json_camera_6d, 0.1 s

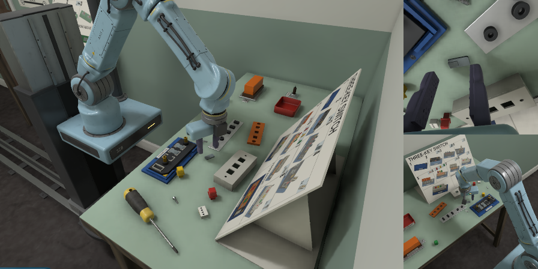R 35 28 744, 2 79 61, 88 -30 37, 39. Camera 513, -2 -80 -61
{"arm": {"position": [0.035, 0.028, 0.744], "rotation": [-0.472, -0.529, 0.706, 0.882, -0.299, 0.366], "gripper": 0.039}}

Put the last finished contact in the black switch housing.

{"arm": {"position": [0.035, 0.029, 0.745], "rotation": [-0.475, -0.528, 0.704, 0.880, -0.300, 0.368], "gripper": 0.039}}
